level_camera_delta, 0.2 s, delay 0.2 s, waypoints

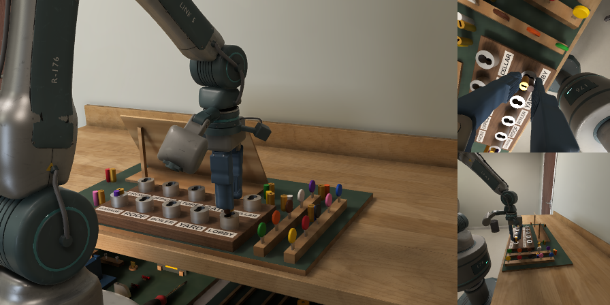R -24 409 1009, 0 100 0, -37 0 -93, 24. Camera 498, -1 30 95, 100 5 0

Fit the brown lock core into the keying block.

R501515499499500500476
